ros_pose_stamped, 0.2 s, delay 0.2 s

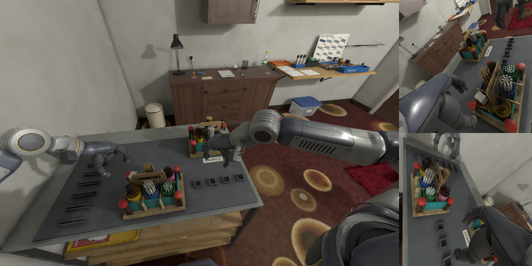R 432 -129 211, 0 0 -100, 71 71 0, 58, tips 15 10 124, 24 83 125, 6 83 126, -10 40 66, -22 39 60. L 462 233 211, -11 -12 -99, -76 65 0, 58, tips 14 -10 124, 23 -83 125, 6 -83 125, -10 -41 66, -22 -39 60. Base. Camera 116 -13 647, 73 -12 -67, -16 -99 0
right_pose: {position: {x: 0.4325, y: -0.1291, z: 0.2114}, orientation: {x: -0.383, y: -0.924, z: -0.001, w: 0.002}}
right_gripper: {position: 0.0583}
right_thumb: {thumb_x: 0.0146, thumb_y: 0.0098, thumb_z: 0.1245}
right_index: {index_x: 0.0241, index_y: 0.0829, index_z: 0.1254}
right_middle: {middle_x: 0.0062, middle_y: 0.0832, middle_z: 0.1255}
right_ring: {ring_x: -0.0098, ring_y: 0.0401, ring_z: 0.0658}
right_little: {little_x: -0.0217, little_y: 0.0387, little_z: 0.0599}
left_pose: {position: {x: 0.4624, y: 0.2327, z: 0.2114}, orientation: {x: 0.420, y: -0.904, z: 0.032, w: 0.074}}
left_gripper: {position: 0.0585}
left_thumb: {thumb_x: 0.0145, thumb_y: -0.0097, thumb_z: 0.1243}
left_index: {index_x: 0.0234, index_y: -0.0832, index_z: 0.1251}
left_middle: {middle_x: 0.0063, middle_y: -0.0833, middle_z: 0.1249}
left_ring: {ring_x: -0.0100, ring_y: -0.0405, ring_z: 0.0659}
left_little: {little_x: -0.0216, little_y: -0.0391, little_z: 0.0598}
base: {forward: 0.0000, left: 0.0000, turn_left: 0.000}

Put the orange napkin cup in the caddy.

right_pose: {position: {x: 0.4326, y: -0.1287, z: 0.2117}, orientation: {x: -0.383, y: -0.924, z: -0.001, w: 0.002}}
right_gripper: {position: 0.0584}
right_thumb: {thumb_x: 0.0147, thumb_y: 0.0103, thumb_z: 0.1245}
right_index: {index_x: 0.0240, index_y: 0.0831, index_z: 0.1254}
right_middle: {middle_x: 0.0062, middle_y: 0.0834, middle_z: 0.1255}
right_ring: {ring_x: -0.0098, ring_y: 0.0406, ring_z: 0.0653}
right_little: {little_x: -0.0215, little_y: 0.0387, little_z: 0.0599}
left_pose: {position: {x: 0.4633, y: 0.2757, z: 0.2502}, orientation: {x: 0.420, y: -0.904, z: 0.032, w: 0.076}}
left_gripper: {position: 0.0583}
left_thumb: {thumb_x: 0.0146, thumb_y: -0.0096, thumb_z: 0.1243}
left_index: {index_x: 0.0234, index_y: -0.0834, index_z: 0.1251}
left_middle: {middle_x: 0.0063, middle_y: -0.0834, middle_z: 0.1249}
left_ring: {ring_x: -0.0101, ring_y: -0.0401, ring_z: 0.0655}
left_little: {little_x: -0.0214, little_y: -0.0392, little_z: 0.0599}
base: {forward: 0.0000, left: -0.0001, turn_left: 0.000}
